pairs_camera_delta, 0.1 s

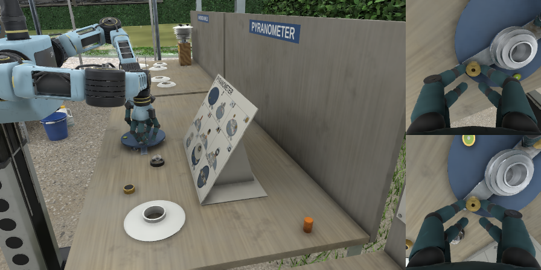R -212 11 1084, 1 91 42, 57 -35 74, 22, tips 19 -19 131, 19 19 132, -19 18 131, -19 -18 131. L -268 -45 1215, 5 92 40, -36 38 -85, 22, tips 18 19 132, 19 -20 131, -19 -19 131, -19 17 131. Base. Camera 498, -3 -91 -41

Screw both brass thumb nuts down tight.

R: position x=-8 y=+5 z=-5 rotation rx=+6.1 ry=+25.5 rz=+16.0 grip=-15 thumb thumb_x=+0 thumb_y=+5 thumb_z=-2 index index_x=+0 index_y=-10 index_z=-4 middle middle_x=+0 middle_y=-8 middle_z=-3 ring ring_x=+0 ring_y=+8 ring_z=-3 | L: position x=+6 y=-1 z=+8 rotation rx=-3.3 ry=+32.2 rz=+7.8 grip=-16 thumb thumb_x=+0 thumb_y=-8 thumb_z=-3 index index_x=+0 index_y=+10 index_z=-3 middle middle_x=+0 middle_y=+8 middle_z=-3 ring ring_x=+0 ring_y=-9 ring_z=-3 | base forward=+0 left=+0 turn_left=+0.0
